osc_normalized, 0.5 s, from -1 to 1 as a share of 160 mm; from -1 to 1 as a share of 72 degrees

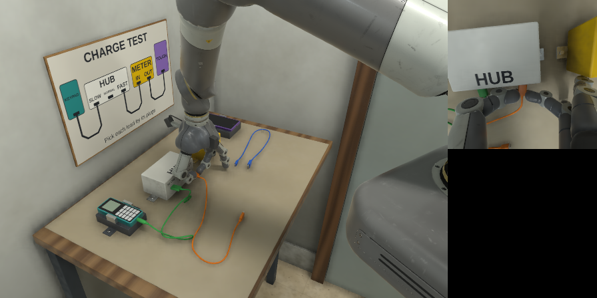R 622 174 30, 8 2 -100, 38 -92 2, 8, tips 0 -17 158, 30 108 170, 0 15 160, -30 95 176. Base. Camera -57 481 591, 73 -42 -54, -51 -86 0

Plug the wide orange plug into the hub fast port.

[0.024, 0.014, -0.001, 0.000, 0.000, 0.000, 1.00, 0.000, 0.000, 0.000, 0.000, 0.000, 0.000, 0.000, 0.000, 0.000, 0.000, 0.000, 0.000, 0.000, 0.000, 0.000]
